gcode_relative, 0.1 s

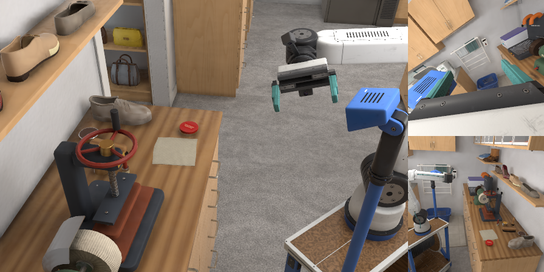R 285 342 533, -72 69 -7, 67 68 -29, 110. Camera -213 963 1024, 65 -46 -61, -58 -81 0

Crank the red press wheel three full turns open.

G91 G1 X0.1 Y0.0 Z0.0 A0.0 B0.0 C0.0 S70.0
